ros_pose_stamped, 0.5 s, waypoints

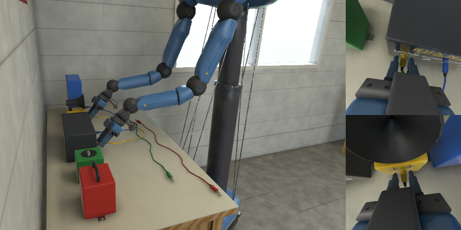R 646 -258 860, 62 -3 -78, 0 -100 4, 30. L 645 118 860, 62 -9 -78, -1 -99 11, 27. Base. Camera 815 1261 1405, -40 -86 -33, -91 40 5
right_pose: {position: {x: 0.6457, y: -0.2577, z: 0.8602}, orientation: {x: 0.943, y: 0.009, z: 0.331, w: 0.020}}
right_gripper: {position: 0.0295}
left_pose: {position: {x: 0.6447, y: 0.1178, z: 0.8601}, orientation: {x: 0.942, y: 0.014, z: 0.331, w: 0.053}}
left_gripper: {position: 0.0271}
base: {forward: 0.0000, left: 0.0000, turn_left: 0.000}

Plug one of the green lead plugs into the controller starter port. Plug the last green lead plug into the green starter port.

right_pose: {position: {x: 0.5498, y: -0.2725, z: 0.9127}, orientation: {x: 0.909, y: -0.251, z: 0.317, w: 0.102}}
right_gripper: {position: 0.0321}
left_pose: {position: {x: 0.5486, y: 0.1998, z: 0.9155}, orientation: {x: 0.906, y: 0.256, z: 0.333, w: -0.058}}
left_gripper: {position: 0.0315}
base: {forward: -0.0001, left: 0.0000, turn_left: 0.000}
